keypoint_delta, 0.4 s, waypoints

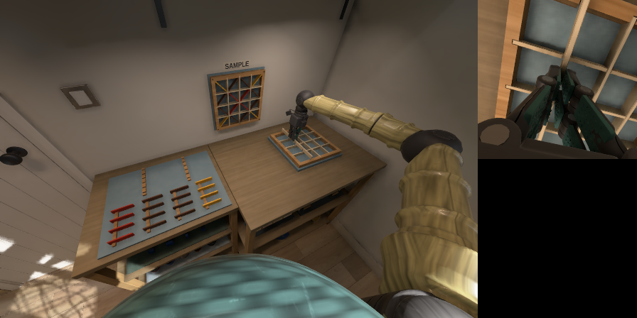R 326 577 779, -2 100 2, 92 1 40, 5. Base. Camera 1458, 0 70 71, 100 0 0

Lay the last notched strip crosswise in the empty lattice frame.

R502501499505500503496500499 B500500500
